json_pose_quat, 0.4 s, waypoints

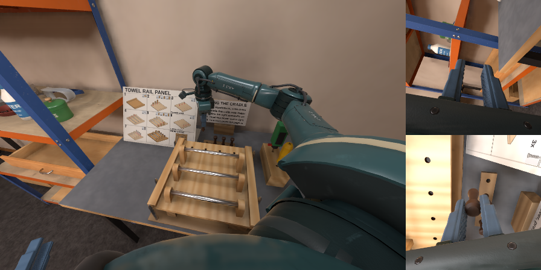R 526 -351 176, 0 -1 -100, 89 -46 1, 19. L 394 231 112, 97 -26 -1, -2 -1 -100, 24. Base. Head -35 40. Camera 99 -49 540, 63 -44 -64, -57 -82 0
{"right": {"position": [0.526, -0.351, 0.176], "rotation": [0.005, 0.853, 0.521, -0.002], "gripper": 0.019}, "left": {"position": [0.394, 0.231, 0.112], "rotation": [0.425, -0.438, 0.562, -0.558], "gripper": 0.024}, "base": [0.000, 0.000, 0.000], "head": [-0.612, 0.698]}

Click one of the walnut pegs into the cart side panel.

{"right": {"position": [0.492, -0.280, 0.168], "rotation": [0.000, 0.853, 0.521, 0.000], "gripper": 0.000}, "head": [-0.609, 0.698]}
